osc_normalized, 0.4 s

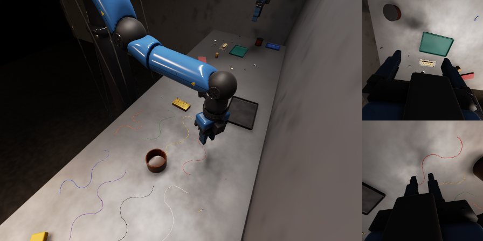R 585 -288 927, -1 0 -100, -53 -85 0, 26. L 517 655 1061, 0 0 -100, 0 -100 0, 94. Base. Camera 648 -639 1399, -29 60 -75, 88 47 4

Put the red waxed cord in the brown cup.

[0.000, -0.007, -0.101, 0.000, -0.002, -0.097, 0.45, 0.000, 0.000, 0.000, 0.000, 0.000, 0.000, -1.00, 0.000, 0.000, 0.000]
